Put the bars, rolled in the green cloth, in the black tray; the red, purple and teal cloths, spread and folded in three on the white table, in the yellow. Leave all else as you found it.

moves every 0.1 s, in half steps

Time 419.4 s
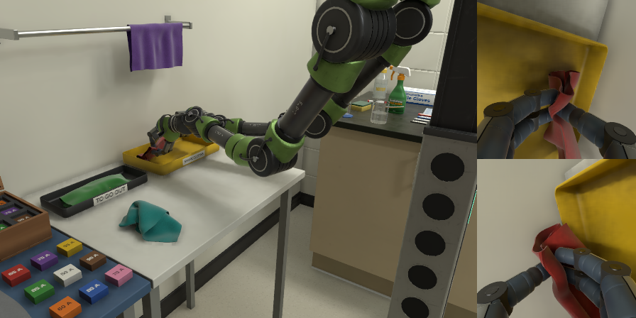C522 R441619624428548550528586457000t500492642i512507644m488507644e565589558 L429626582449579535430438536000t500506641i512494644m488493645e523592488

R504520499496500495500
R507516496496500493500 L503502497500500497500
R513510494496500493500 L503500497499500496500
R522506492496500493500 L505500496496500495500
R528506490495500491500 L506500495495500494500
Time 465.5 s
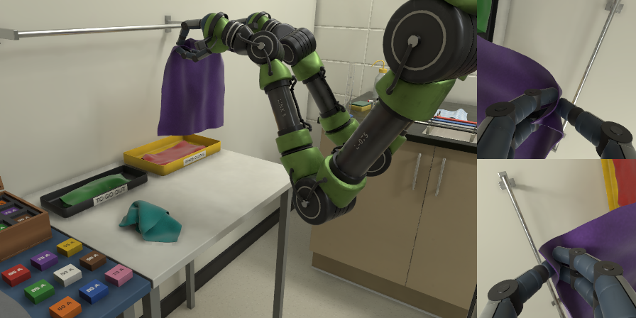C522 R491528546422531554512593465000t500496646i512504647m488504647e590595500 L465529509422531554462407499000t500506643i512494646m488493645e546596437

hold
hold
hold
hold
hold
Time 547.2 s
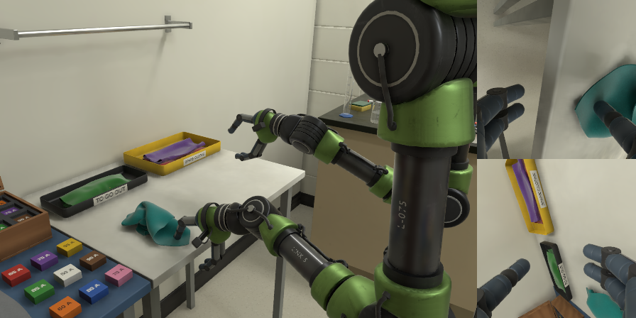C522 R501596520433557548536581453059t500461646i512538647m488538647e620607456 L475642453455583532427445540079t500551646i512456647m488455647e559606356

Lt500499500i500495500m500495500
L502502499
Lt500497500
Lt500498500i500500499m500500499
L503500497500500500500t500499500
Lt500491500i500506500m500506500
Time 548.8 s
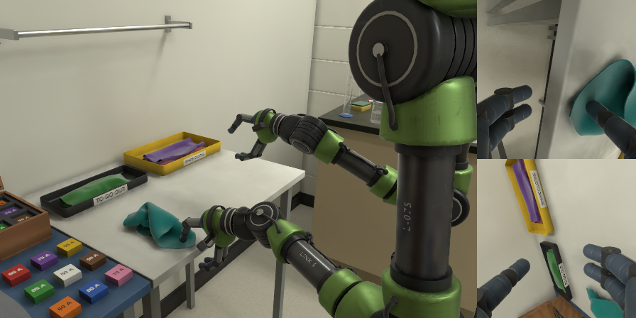C522 R501596520433557548536581453059t500461646i512538647m488538647e620607457 L477641452451580535430440539060t500541645i512464646m488465646e561605352

L506498495503500503500t500488499i500509499m500509499
L506498495503500503500t500495500i500502500m500502500
L506498495503500503500i500502500m500502500
L506500495503500503500t500492499i500505499m500505499
L506498495503500503500t500496500i500502500m500501500
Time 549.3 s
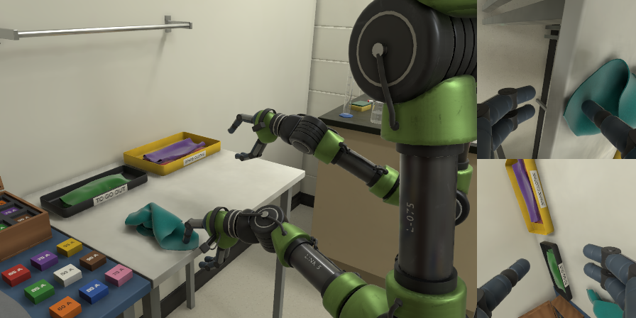C522 R501596520433557548536581453059t500461646i512538647m488538647e620607457 L478641451449578536432437537049t500536645i512470646m488470646e562605350

L506498495503500503500t500495500m500501500
L506498495501500504500t500496500i500502500m500502500
L506498495503500503500t500485497i500511498m500511498
L506496495503500503500t500496501i500503501m500503501
L506498495503500503500t500500501i500499501m500499501
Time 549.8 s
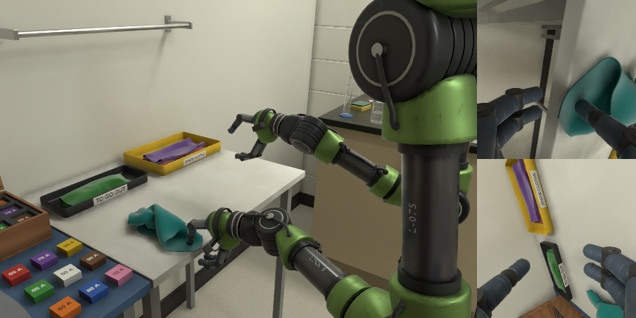C522 R501596520433557548536581453059t500461646i512538647m488538647e620607457 L479640450447576538433435536033t500528644i512477645m488477645e563604348

L506498495503500503500t500492499i500504500m500504500
L506498495503500503500t500496500i500502500m500502500
L506496495503500503500t500495500i500504500m500504500
L506498495503500503500t500496501m500502501
L506496495503500503500t500495500i500503500m500503500
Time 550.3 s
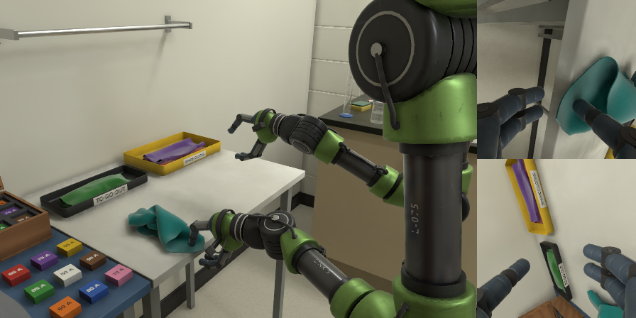C522 R501596520433557548536581453059t500461646i512538647m488538647e620607457 L480640449445574539435433535030t500526646i512479646m488479646e563604346

L506496495503500503500t500494499i500503500m500503500
L505496496502500506500t500494499i500504500m500505500
L503494497t500493499i500504500
L502490499503500503500t500495500i500504500m500504500
L500488500t500495500i500504500m500505500
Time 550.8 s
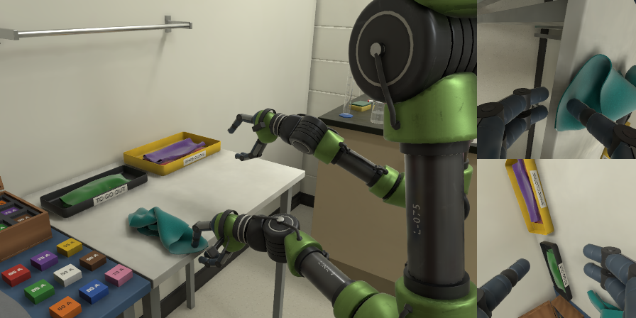C522 R501596520433557548536581453059t500461646i512538647m488538647e620607457 L480639449443571540437430534018t500519645i512484646m488484646e564603344

L500486500501500502500t500496500i500504500m500505500
L499484498t500495500i500504500m500505500
L499488498t500495500i500504500m500505500
Lt500496500i500504500m500505500
Lt500495500i500504500m500505500
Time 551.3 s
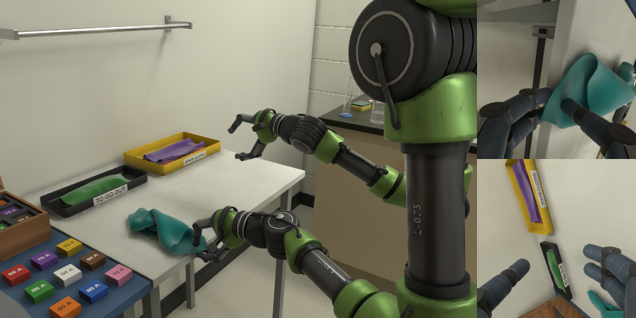C522 R501596520433557548536581453059t500461646i512538647m488538647e620607457 L480636449442571541437430534005t500512645i512489646m488491647e564603344

Lt500495500i500504500m500505500
Li500504500m500505500
Lt500495500i500504500m500505500
Lt500494500i500505500m500506500
Li500506500
Lt500498498i500507499
Lt500491496i500506497m500508496
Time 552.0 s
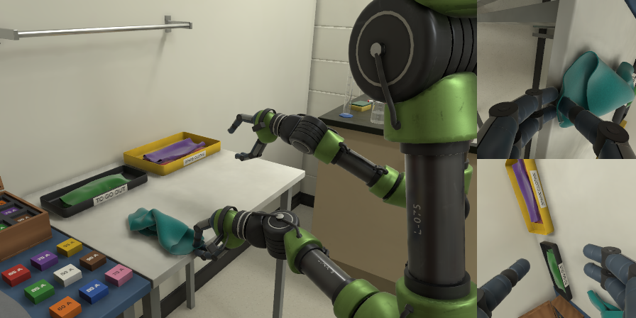C522 R501596520433557548536581453059t500461646i512538647m488538647e620607457 L480636449442571541437430534000t500510647i512494648m488495649e564603344

L502496499t500489495i500507496m500510495
L500492500i500506497m500509496
L500484500
L500476503501498502500
L498466504
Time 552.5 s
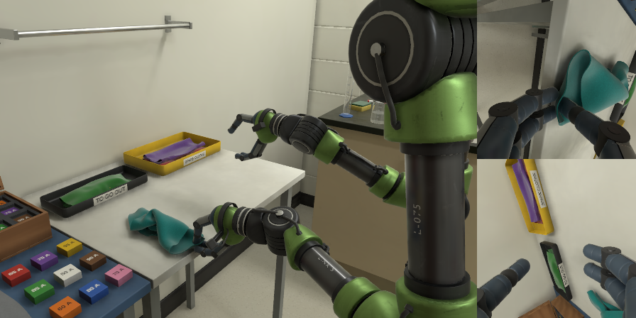C522 R501596520433557548536581453059t500461646i512538647m488538647e620607457 L480633449442570541438429533000t500509647i512494648m488495648e564603344

L498458504504498502500t500489496
L497452503t500488496i500508497m500510496
L497448503504500502500t500487495i500509496m500511495
L495446504503500503500t500487494
L494444505503498503500t500486493i500510495m500512494
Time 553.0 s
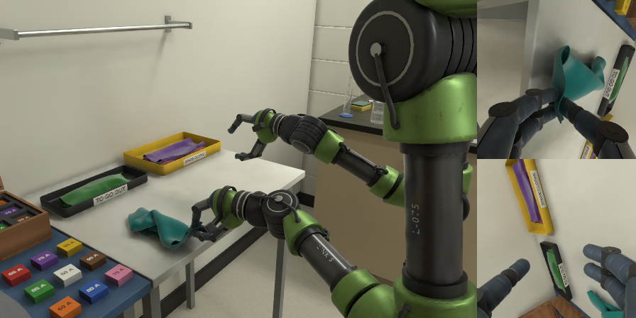C522 R501596520433557548536581453059t500461646i512538647m488538647e620607457 L478623450441569542438428531000t500508647i512493648m488495648e563604345

L494442508503498503500t500485493i500511495m500513494
L490438510505498503500m500514494
L486434514505498503500t500484492i500512494
L481428518507498505500t500483491i500513494m500515493
L479424522505498506500t500482491
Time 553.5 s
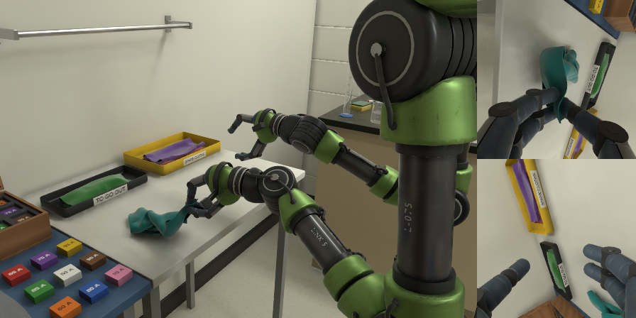C522 R501596520433557548536581453059t500461646i512538647m488538647e620607457 L475609453438566543440425528000t500507646i512494647m488496648e561605350

L478420523505500506500t500482491i500513494m500515492
L476418525505500506500t500481490i500514493m500516492
L473414527507498505500i500515493
L472412528508498506500t500480489m500517491
L472412528508498506500t500479489i500516493
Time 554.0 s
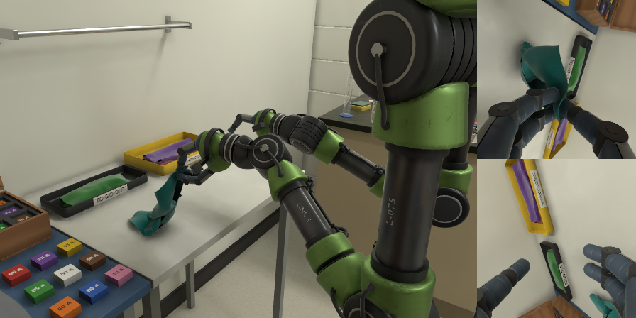C522 R501596520433557548536581453059t500461646i512538647m488538647e620607456 L469591459435561546443421523000t500507646i512495647m488497648e555607361

L473414527507498505500t500478488i500516492m500518490
L473414527507498505500i500517492
L475416526507498505500t500477487m500519490
L475418526505500506500i500518491
L476420525505500506500t500476486m500520490
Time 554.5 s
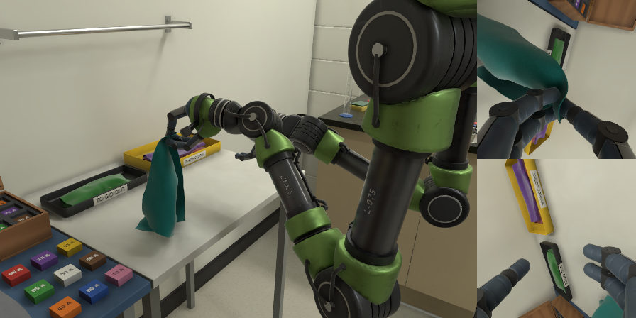C522 R501596520433557548536581453059t500461646i512538647m488538647e620607456 L463572466432556547446418520000t500507646i512495647m488498647e547607375

L476418525505500506500t500475485i500519490m500520489
L475414526507498505500t500474485m500521489
L474410529507498505500t500474484i500520490m500521488
L474408529507498505500t500473483i500520489
L474408529507498505500t500472483i500521489m500522487
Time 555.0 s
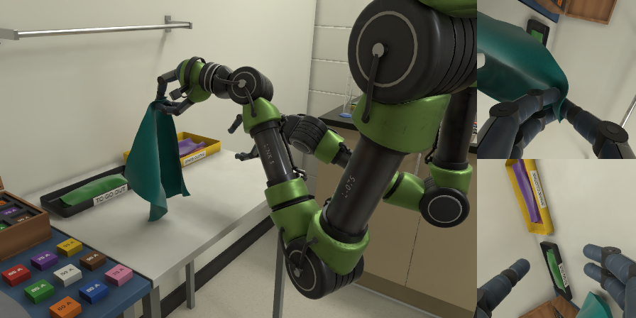C522 R501596520433557548536581453059t500461646i512538647m488538647e620607456 L457554472430552549448416515000t500506646i512495647m488498647e537603391

L476410527507500505500
L476414525507500505500t500471482i500522488m500523486
L478422523t500471481
L481432521504498505500t500470480i500523487m500524485
L486444517m500524485
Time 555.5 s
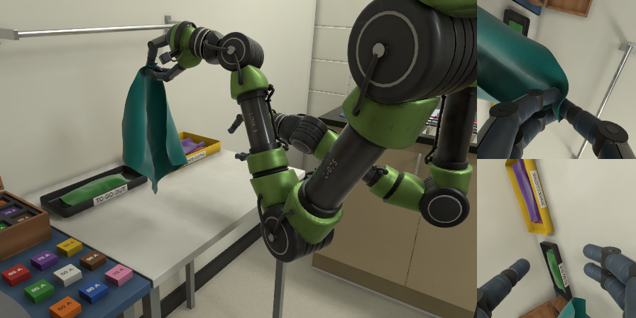C522 R501596520433557548536581453059t500461646i512538647m488538647e621607456 L451537478428548550451414512000t500506646i512495647m488499647e527596405

L490460510503500503500t500469479i500524486m500525485
L495472507
hold
hold
hold
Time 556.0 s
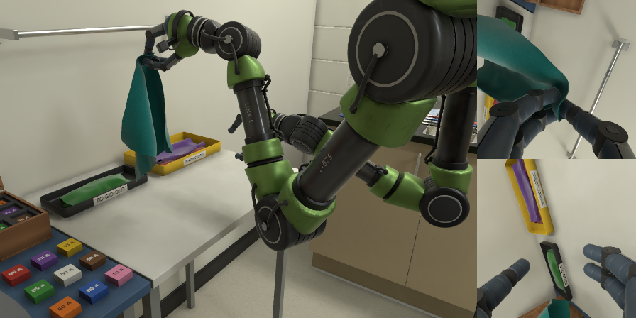C522 R501596520433557548536581453059t500461646i512538647m488538647e621607456 L450532479428547551451413511000t500506646i512495646m488499647e525593409

hold
hold
hold
hold
hold
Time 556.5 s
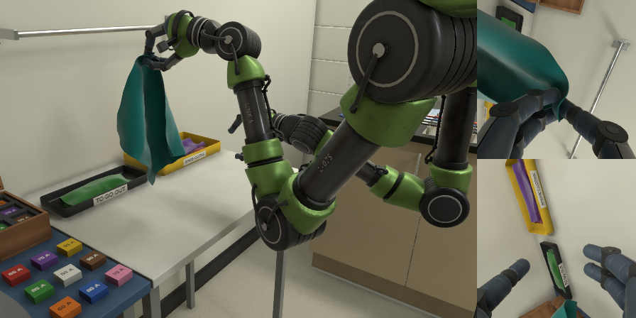C522 R501596520433557548536581453059t500461646i512538647m488538647e621607456 L450532479428547551452413511000t500506646i512495646m488499647e525594409

hold
hold
hold
hold
hold
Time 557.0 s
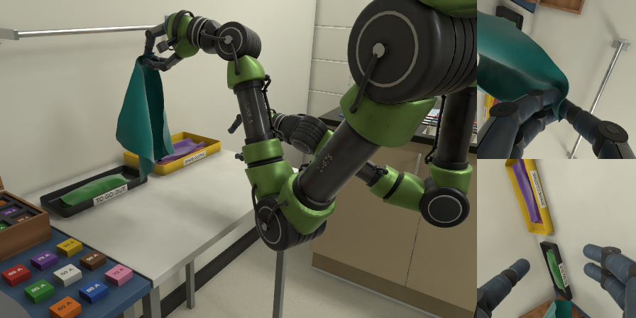C522 R501596520433557548536581453059t500461646i512538647m488538647e621607456 L450532479428547551452413511000t500506646i512495646m488499647e525594409

hold
hold
hold
hold
hold
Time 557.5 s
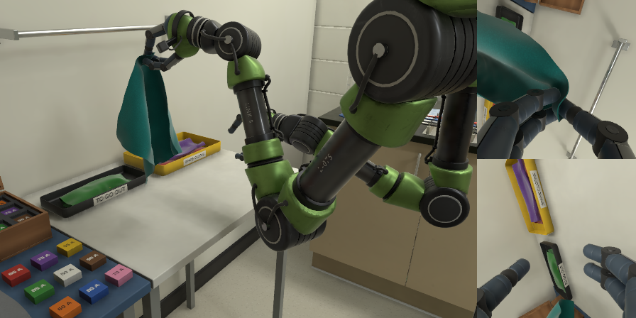C522 R501596520433557548536581453059t500461646i512538647m488538647e621607456 L450532479428547551452413511000t500506646i512495646m488499647e525594409

hold
hold
hold
hold
hold
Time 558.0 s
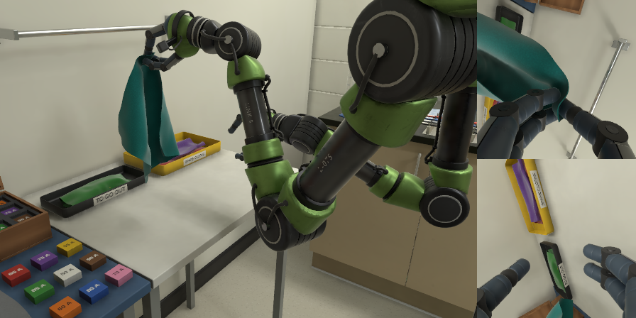C522 R501596520433557548536581453059t500461646i512538647m488538647e621607456 L450532479428547551452413511000t500506646i512495646m488499647e525594409

hold
hold
hold
hold
hold
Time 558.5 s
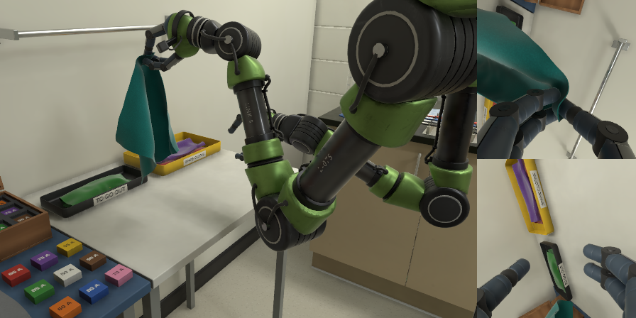C522 R501596520433557548536581453059t500461646i512538647m488538647e621607456 L450532479428547551452413511000t500506646i512495646m488499647e525594409

hold
hold
hold
hold
hold
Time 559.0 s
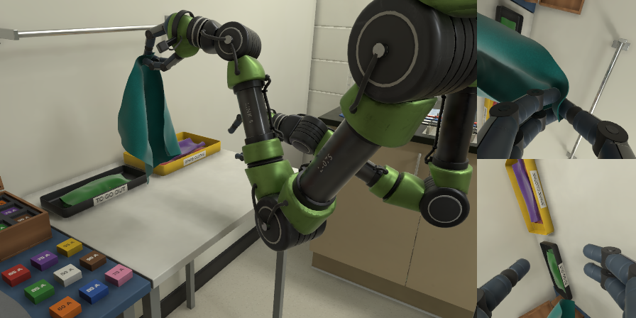C522 R501596520433557548536581453059t500461646i512538647m488538647e621607456 L450532479428547551452413511000t500506646i512495646m488499647e525594409

hold
hold
hold
hold
hold
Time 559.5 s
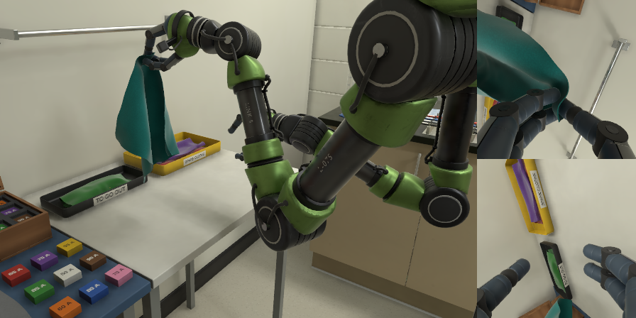C522 R501596520433557548536581453059t500461646i512538647m488538647e621607456 L450532479428547551452413511000t500506646i512495646m488499647e525594409

hold
hold
hold
hold
hold
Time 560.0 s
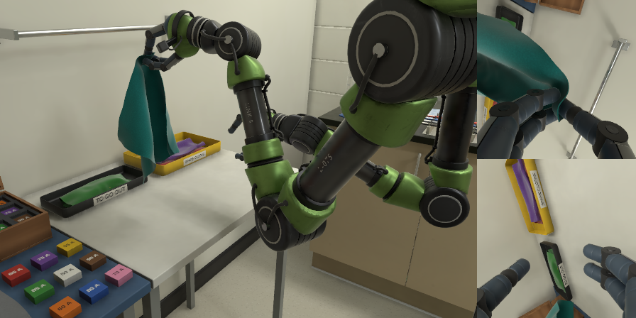C522 R501596520433557548536581453059t500461646i512538647m488538647e621607456 L450532479428547551452413511000t500506646i512495646m488499647e525594409

hold
hold
hold
hold
hold
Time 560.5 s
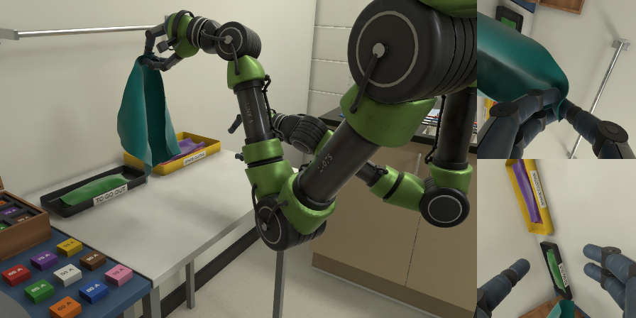C522 R501596520433557548536581453059t500461646i512538647m488538647e621607456 L450532479428547551452413511000t500506646i512495646m488499647e525594409

hold
hold
hold
hold
hold
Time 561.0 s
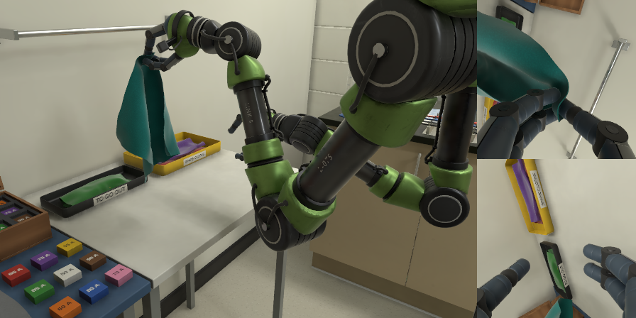C522 R501596520433557548536581453059t500461646i512538647m488538647e621607456 L450532479428547551452413511000t500506646i512495646m488499647e525594409

hold
hold
hold
hold
hold
